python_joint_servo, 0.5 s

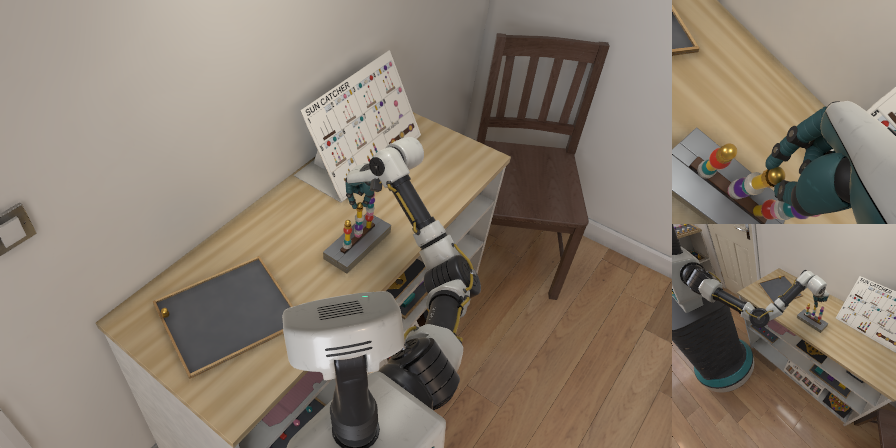R joints 44 59 81 67 -88 -19, 522 -558 963, 0 0 -100, 97 23 0, 0, tips 6 37 124, 25 55 126, 7 44 70, -9 40 63, -21 40 56. Torso joints 257. Base. Camera -227 303 2063, 48 -50 -72, -72 -70 0
arm.servo_j([0.768, 1.029, 1.410, 1.165, -1.535, -0.335])
arm.gripper.move(0.000)
arm.move_thumb(0.006, 0.037, 0.124)
arm.move_index(0.025, 0.055, 0.126)
arm.move_middle(0.007, 0.044, 0.070)
arm.move_ring(-0.009, 0.040, 0.063)
arm.move_little(-0.021, 0.040, 0.056)
torso.move(0.257)
base.move(0.000, 0.000, 0.000)

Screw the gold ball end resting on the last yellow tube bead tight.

arm.servo_j([0.766, 1.029, 1.411, 1.166, -1.533, -0.335])
arm.move_thumb(0.018, 0.043, 0.121)
arm.move_index(0.017, 0.049, 0.123)
arm.move_middle(0.007, 0.044, 0.069)
arm.move_ring(-0.009, 0.040, 0.062)
